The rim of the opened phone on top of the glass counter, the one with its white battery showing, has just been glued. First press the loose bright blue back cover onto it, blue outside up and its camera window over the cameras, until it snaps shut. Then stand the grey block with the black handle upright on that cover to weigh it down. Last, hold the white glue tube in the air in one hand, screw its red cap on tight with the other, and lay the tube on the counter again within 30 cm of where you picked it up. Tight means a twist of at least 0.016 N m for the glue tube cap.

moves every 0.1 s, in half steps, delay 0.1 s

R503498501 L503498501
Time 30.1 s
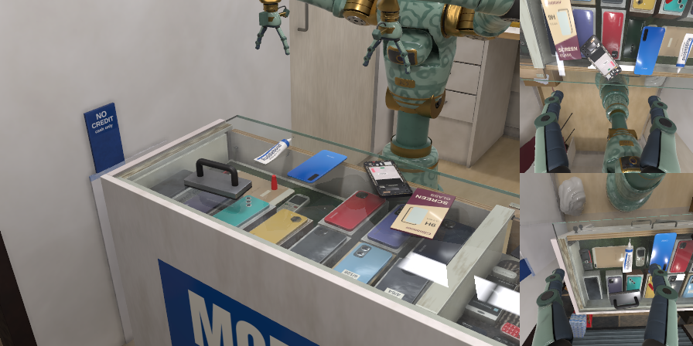C529 R500605611500600500577500436083t500451596i500549597e503572673 L560597541500600500423500563083t500550596i500451597e622565539

R503502501 L503502501
R503512501e494528492 L503512501e495526494
R503524501e491552491 L503526501e494548492
R503536501e490562489 L503536501e491560491
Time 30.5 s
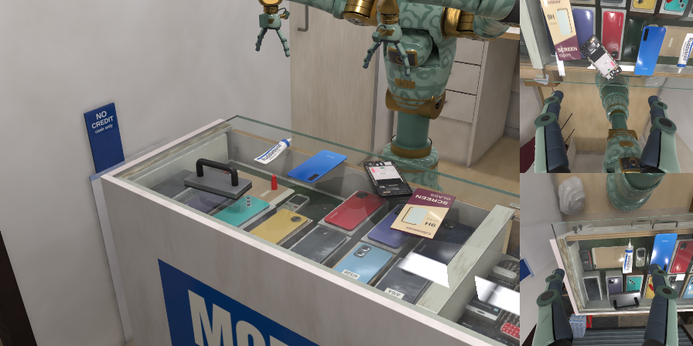C529 R500607611500600500577500437083t500450596i500549597e502574673 L560599541500600500423500563083t500550596i500451597e622567538

R503544501e491564491 L503544501e493562490
R503546501e492560493 L503548501e494558492
R503546501e494558492 L503546501e494556492
R503536501e494548492 L503536501e493550495
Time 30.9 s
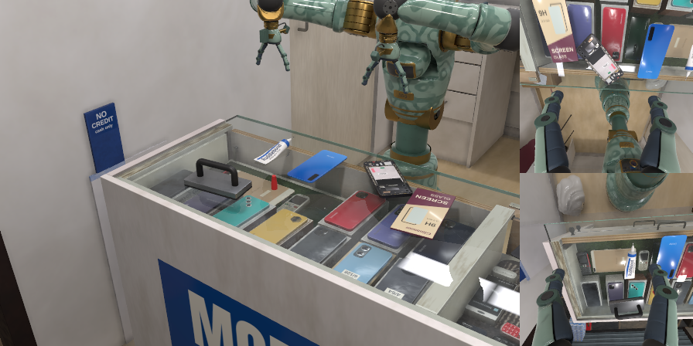C529 R500617611500600500577500436083t500450596i500549597e500588672 L560609540500600500422500563083t500550596i500451597e621579536

R503534501e496546493 L503534501e494546496
R503540501e494554492 L503542501e493554495
R503544501e494558492 L503544501e495556494
R503542501e494556492 L503542501e495554494
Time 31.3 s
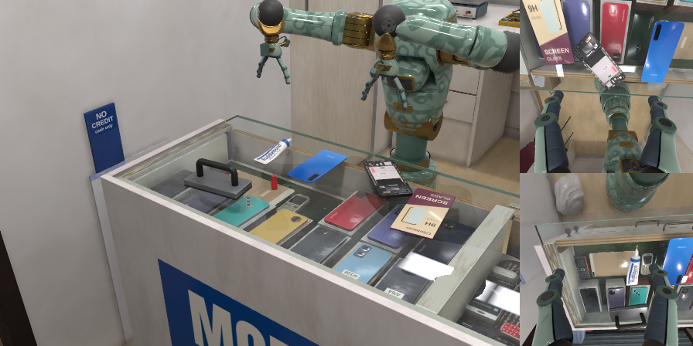C529 R500625611500600500577500436083t500450596i500549597e499599671 L560617540500600500423500563083t500550596i500451597e620590535

R503540501e494552492 L503540501e495552494
R503536501e494548492 L503536501e493548495
R503536501e496546491 L504536503e493546495
R503534501e496544491 L504534503e493544495
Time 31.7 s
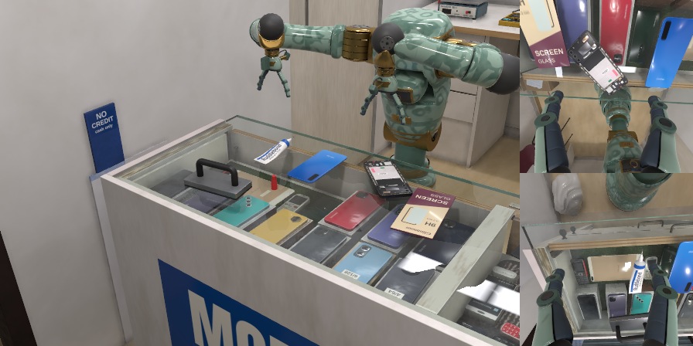C529 R500635610500600500577500436083t500450596i500549597e499611671 L560627540500600500423500563083t500550596i500451597e620601534

R503530501e496540493 L503530501e494540496
R503534501e494548492 L503536501e493548495
R504540503e493558490 L503542501e492556493
R503538501e494560487 L503538501e492556493
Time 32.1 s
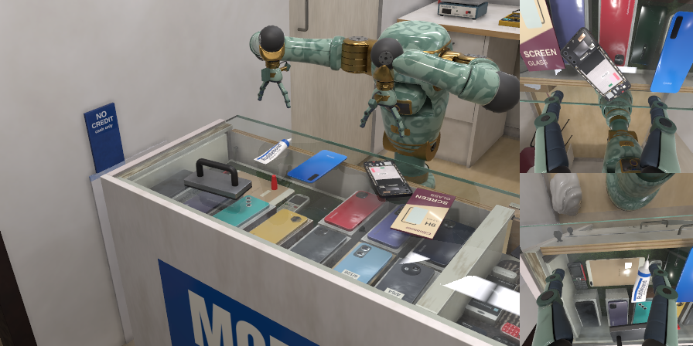C529 R500642611500600500577500436083t500450596i500549597e498620670 L560634540500600500422500563083t500550596i500451597e619611532

R503526501e494550487 L504526503e490548494
R504514503e494538487 L504514503e491534495
Re496520491 Le496518495
hold
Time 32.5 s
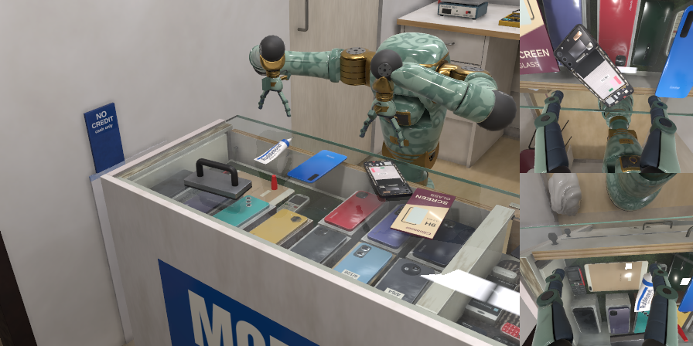C529 R500648611500600500577500436083t500450596i500549597e497631668 L560640541500600500422500563083t500550596i500451597e617621531

L503498501
hold
hold
L490502507e490496503
L477506516e481480507
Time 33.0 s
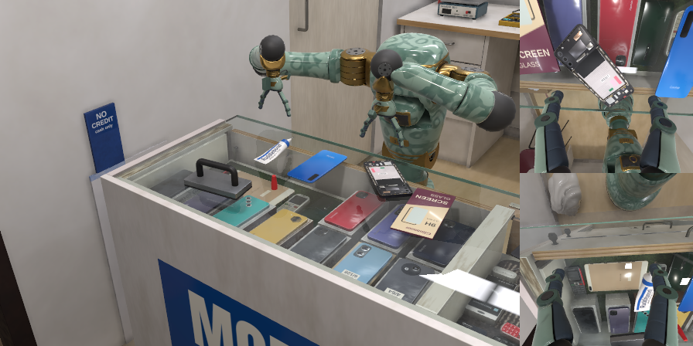C529 R500648611500600500577500436083t500450596i500549597e497632668 L560640541500600500422500563083t500550596i500451597e617621531

L454510529e462468514
L431514541e440466523
L413518549e417476531
L406520555e409492538
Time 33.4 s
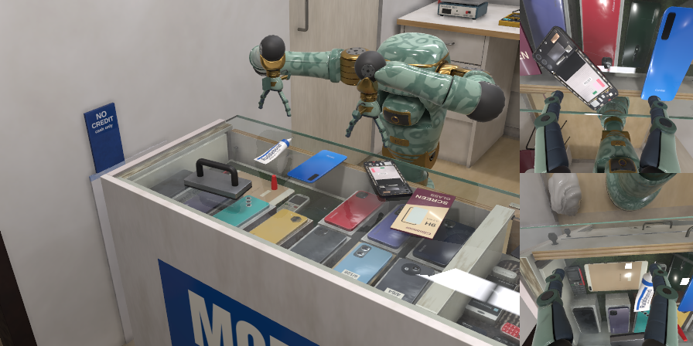C529 R500648611500600500577500436083t500450596i500549597e497632668 L550642546500600500423500563083t500550596i500451597e609615534

L412520552
L422518545
L444512532
L468506520
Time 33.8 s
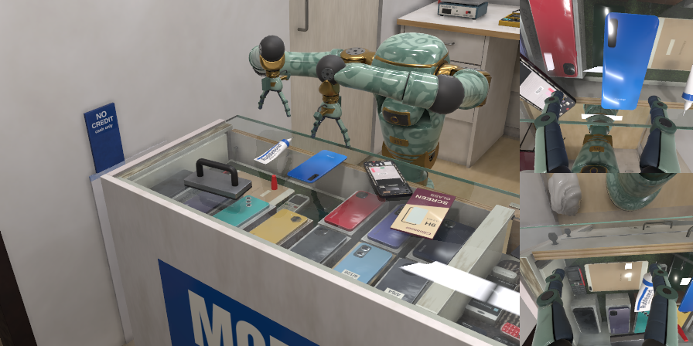C529 R500648611500600500577500436083t500450596i500549597e497631668 L530646557501600500422501563083t500550596i500451597e591615543

L487502511
hold
hold
hold
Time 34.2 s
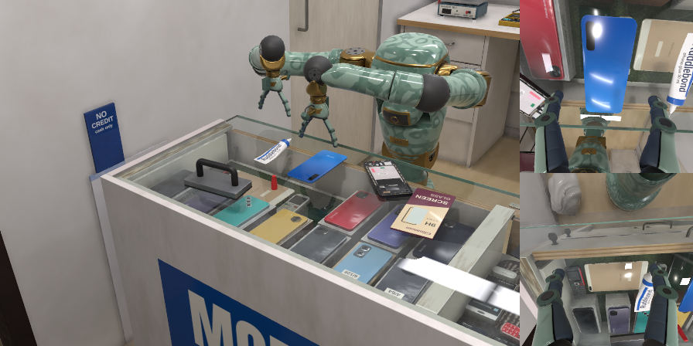C529 R500648611500600500577500436083t500450596i500549597e497631668 L525647560500600500423500563083t500550596i500451597e586615546

hold
hold
L507498501
hold
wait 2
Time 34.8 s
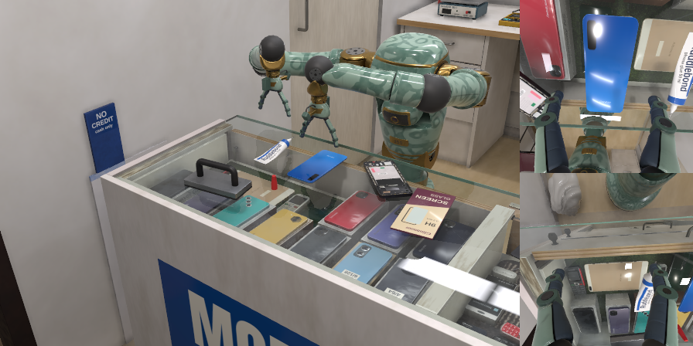C529 R500648611500600500577500436083t500450596i500549597e497631668 L526647560500600500423500563083t500550596i500451597e587615546

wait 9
L503508501
L502518499
L502534499
L502548499
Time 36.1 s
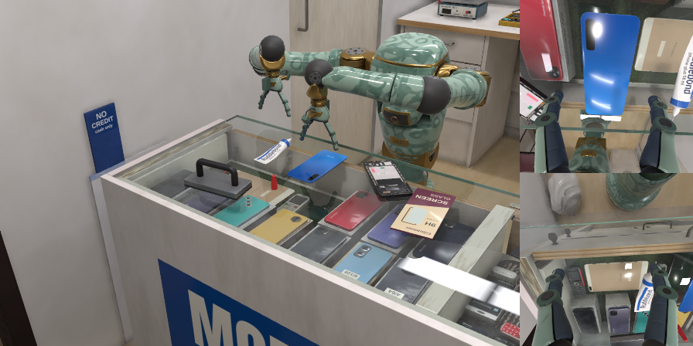C529 R500648611500600500577500436083t500450596i500549597e497631668 L526650559500600500423500563083t500550596i500451597e587616545

L501554502
L501550502
L503538501
L504524498
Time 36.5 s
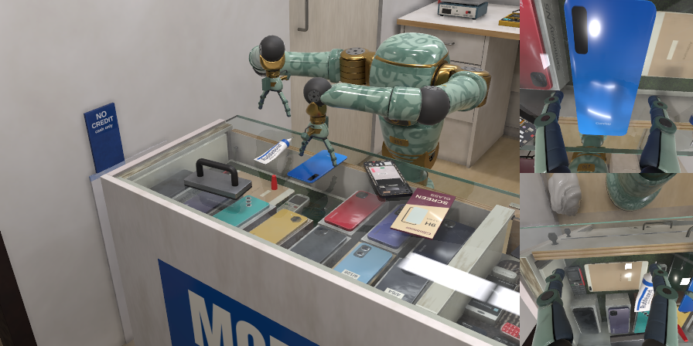C529 R500648611500600500577500436083t500450596i500549597e497632668 L525661560500600500423500563083t500550596i500451597e587622544

L503512501
L503506501
hold
hold
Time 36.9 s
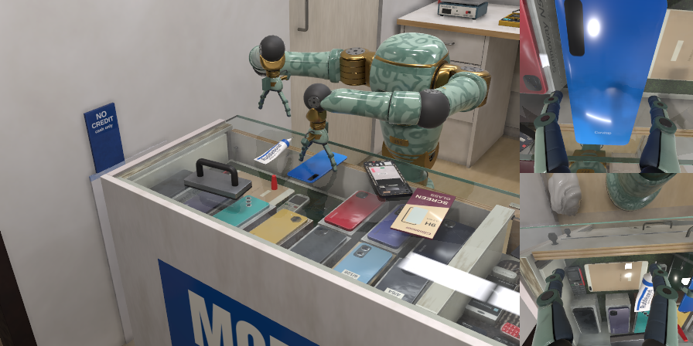C529 R500648611500600500577500436083t500450596i500549597e497631668 L525664559500600500423500563083t500550596i500450596e587624544

Lt500496500i500507500
Lt500488496i500513496
Lt500487496
Lt500491501i500509502
Lt500492504i500512504
Lt500494505
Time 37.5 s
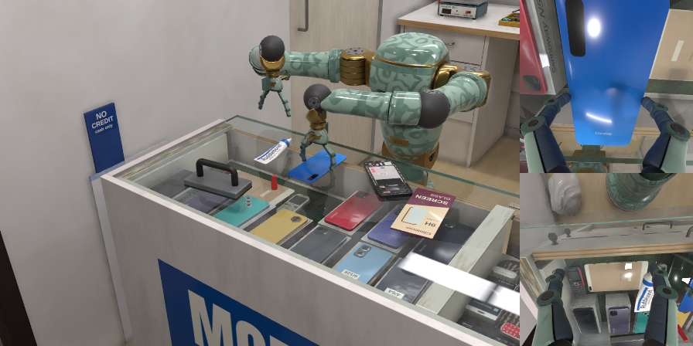C529 R500648611500600500577500436083t500450596i500549597e497632668 L525664559500600500423500563070t500541593i500460593e587624544

Lt500491499i500516498
Lt500490497i500514497
hold
Lt500492498i500512498
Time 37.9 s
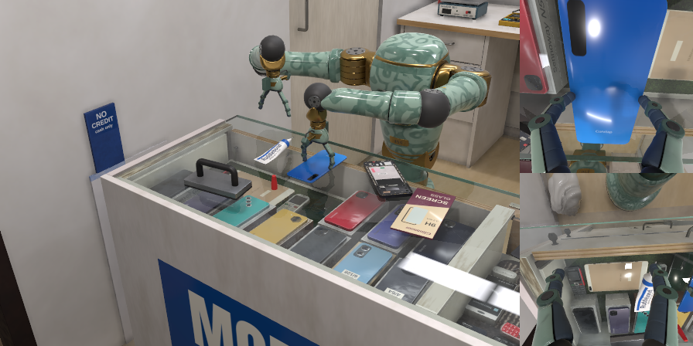C529 R500648611500600500577500436083t500450596i500549597e497632668 L525663559500600500423500563064t500539596i500463596e587623544

Lt500490500i500514499
L504500500i500516499
L507492496500496500500t500488500i500517499
L511480490500492500500t500487499i500519498
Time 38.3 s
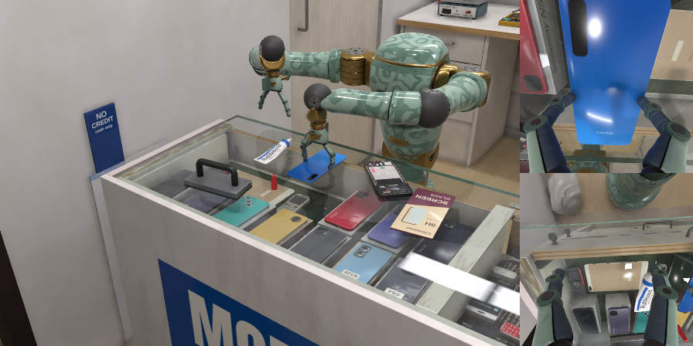C529 R500648611500600500577500436083t500450596i500549597e497632668 L525664559500600500422500563061t500537594i500465594e587624544

L517464480501482502500t500485499i500520498
L524456468501472502500t500484499i500522497
L534458456500460500500t500483498i500523496
L540464449500452500500t500482498i500524496
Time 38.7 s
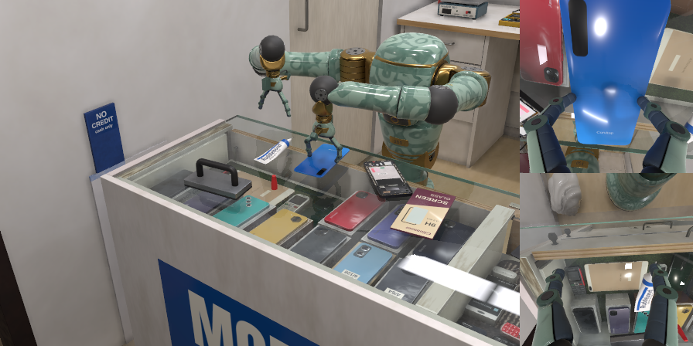C529 R500648611500600500577500436083t500450596i500549597e497631668 L528658555500600500415500553061t500537594i500465594e590621542

L542478444500450500500
L542490444500450500500
L537500453500452500500
L531504463500458500500
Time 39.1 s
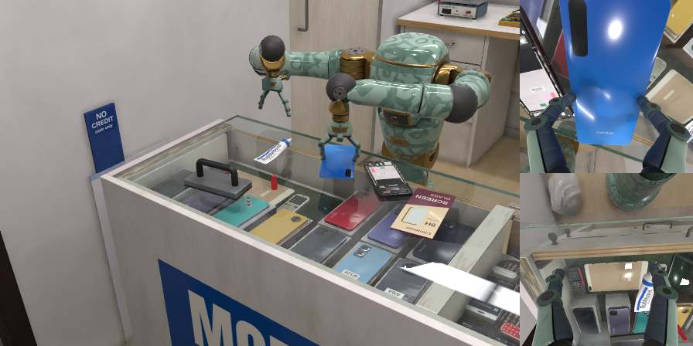C529 R500648611500600500577500436083t500450596i500549597e497631668 L537653542500600500401500514061t500537594i500465594e599618537

L521506474500468500500
L513504485500480500500
hold
L504498500500498500500
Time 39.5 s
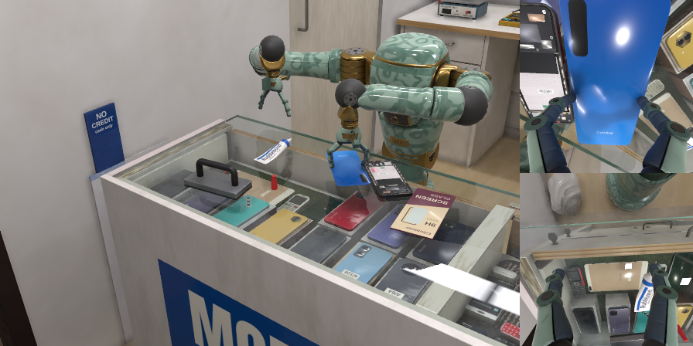C529 R500648611500600500577500436083t500450596i500549597e497632668 L541654537500600500400500494061t500537594i500465594e604619535

hold
hold
L512500501
L523502502
L542506504
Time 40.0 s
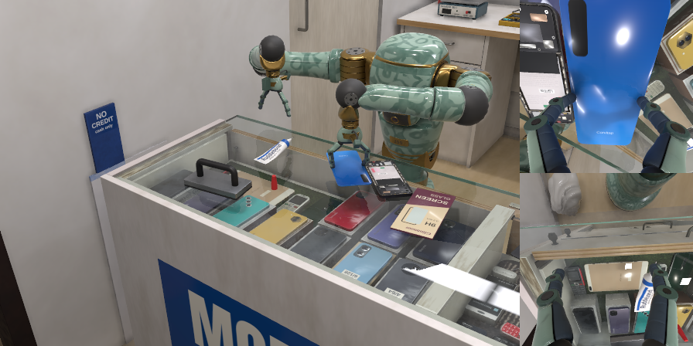C529 R500648611500600500577500436083t500450596i500549597e497632668 L541654537500600500400500493061t500537594i500465594e605619535

L556506506
L564508504500498500500
L564512504
L561516506
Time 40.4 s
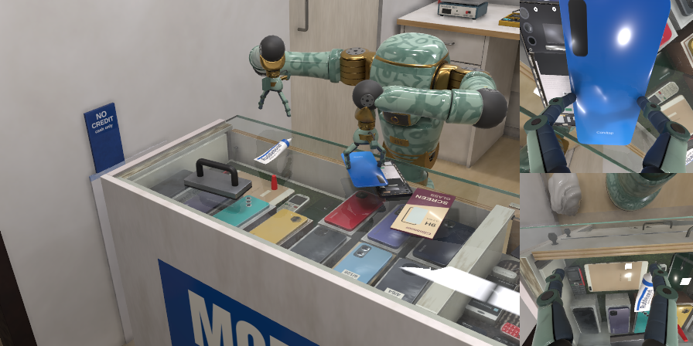C529 R500648611500600500577500436083t500450596i500549597e497631668 L552655538500600500400500493061t500537594i500465594e615620532

L554518505e548508494
L542518504e537502498
L526514503e521504498
L514506502
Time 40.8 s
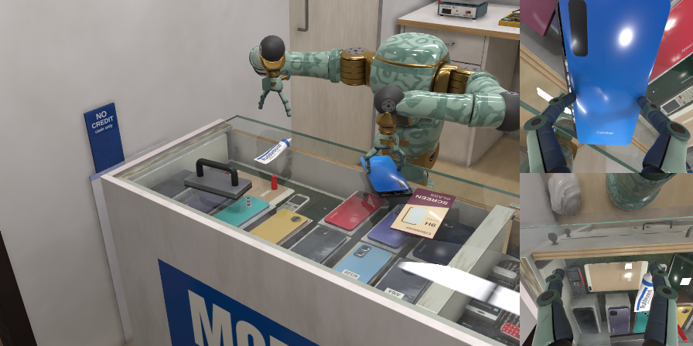C529 R500648611500600500577500436083t500450596i500549597e497632668 L563659539500600500400500493061t500537594i500465594e625621530

hold
hold
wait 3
L500498500
hold
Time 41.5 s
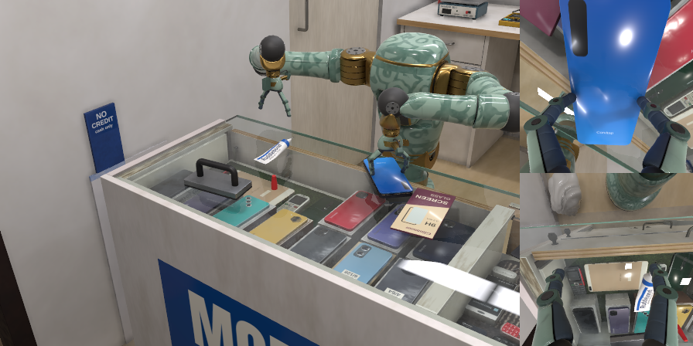C529 R500648611500600500577500436083t500450596i500549597e497631668 L564660539500600500400500493061t500537594i500465594e627622530

hold
L501500502
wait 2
L503502501
L504504503
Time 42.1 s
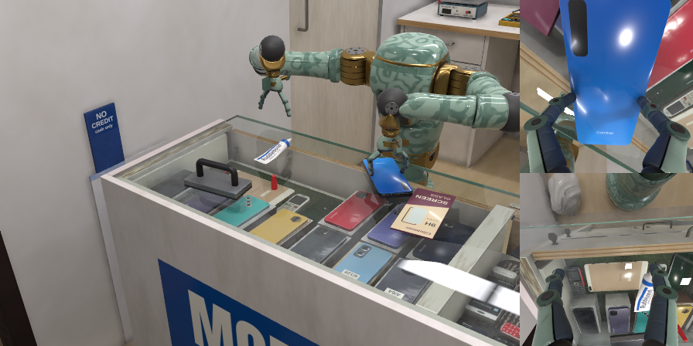C529 R500648611500600500577500436083t500450596i500549597e497631668 L564661539500600500400500493061t500537594i500465594e627622530

L504506503
L503508501
L503512501
L503514501
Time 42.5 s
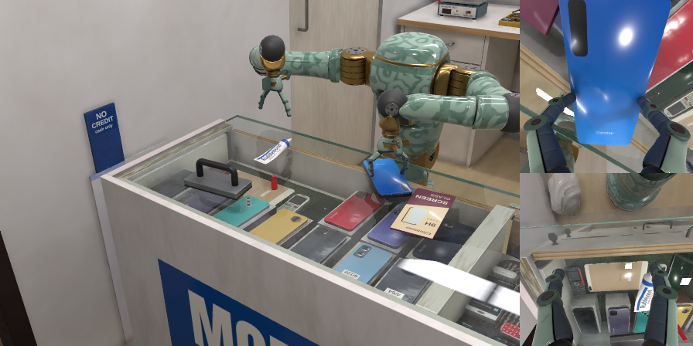C529 R500648611500600500577500436083t500450596i500549597e497631668 L564661539500600500400500493061t500537594i500465593e627622530

L503518501
L503520501
L503522501
L503526501
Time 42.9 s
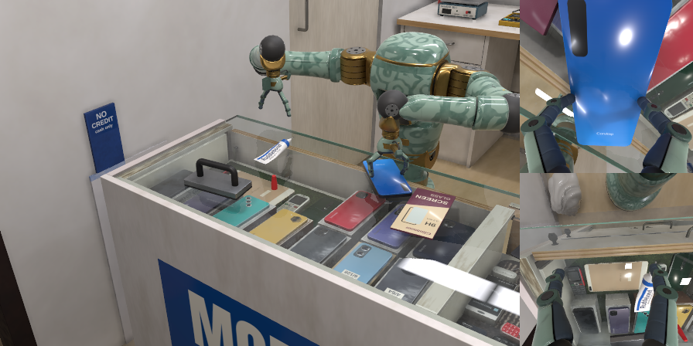C529 R500648611500600500577500436083t500450596i500549597e497631668 L564662539500600500400499493061t500537593i500465592e627623530

L502500499500500500500
L503498501
hold
hold
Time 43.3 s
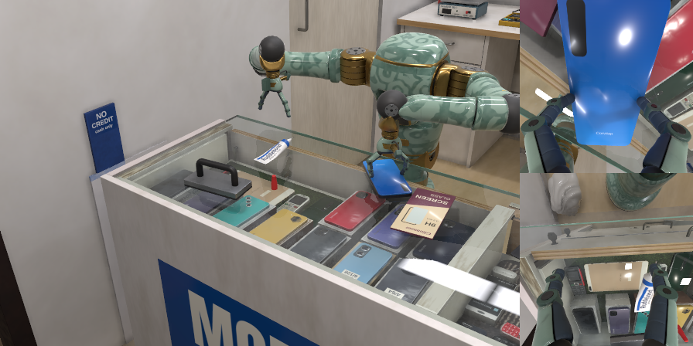C529 R500648611500600500577500436083t500450596i500549597e497632668 L564662539500600500400500493061t500536593i500464593e627623530

hold
hold
L504500503500500500500t500484499i500522498
L504494503t500493500i500510500
L504476503t500500501i500499501
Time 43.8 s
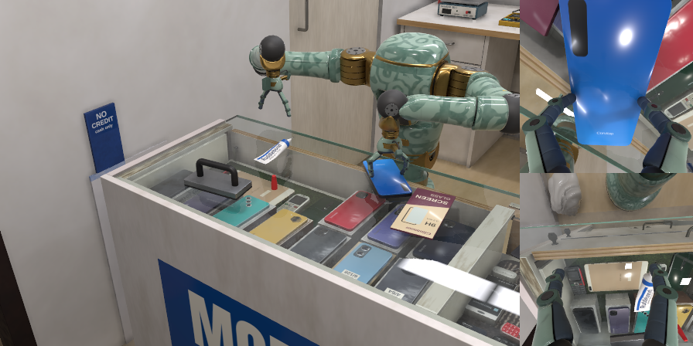C529 R500648611500600500577500436083t500450596i500549597e497631668 L564662539500600500400500493061t500537593i500465593e627623530

L503460501t500503503i500497503
L501468502t500506503i500495504
Li500493503
L503498501t500504500i500495501
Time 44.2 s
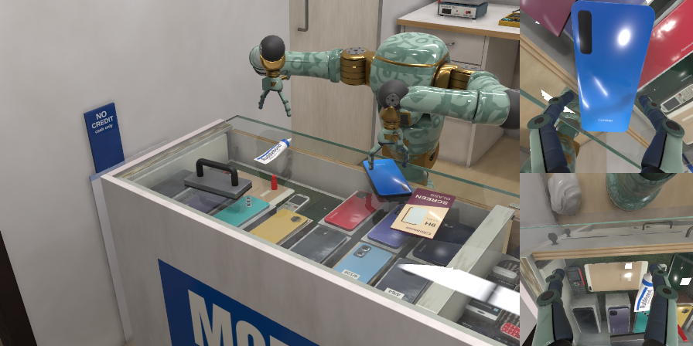C529 R500648611500600500577500436083t500450596i500549597e497631668 L564656539500600500400500493069t500541596i500461596e627620531

Lt500502500
hold
Li500499500
Lt500501500i500499500
Lt500502500i500498500
Lt500504500i500496500
Lt500505500i500495500
Li500496500
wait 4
R497498490496510502500t500508500i500488500 L502494499
